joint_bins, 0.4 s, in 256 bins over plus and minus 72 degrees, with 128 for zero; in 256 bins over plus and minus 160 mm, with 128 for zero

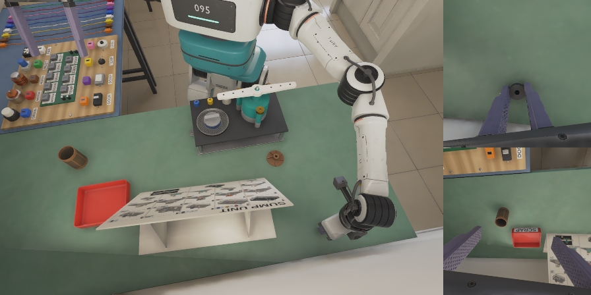R joints 151 75 -111 116 -72 91 -154, 418 -320 1124, 46 14 -88, -30 95 0, 128. L joints 87 50 -99 39 -83 82 -146, 552 542 814, 0 0 -100, -71 71 0, 26. Torso joints 302. Base. Camera 747 300 1572, -41 -18 -90, -35 94 -3

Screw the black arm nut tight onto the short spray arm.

128 128 128 128 128 128 128 255 139 138 128 150 124 136 150 29 128 128 128 128
